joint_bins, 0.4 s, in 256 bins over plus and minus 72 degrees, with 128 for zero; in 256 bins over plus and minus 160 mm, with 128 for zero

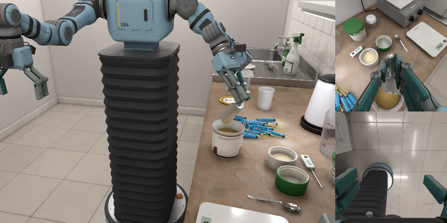R joints 70 0 46 0 -115 0, 552 -212 241, 0 0 -100, 0 -100 0, 120. L joints 11 48 129 18 -107 -120, 401 442 239, 49 47 -73, 70 -71 2, 14. Torso joints 463. Camera 1223 373 536, -89 -18 -41, -20 98 0

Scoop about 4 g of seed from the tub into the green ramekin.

128 128 128 128 128 128 255 115 129 145 113 132 121 1 128
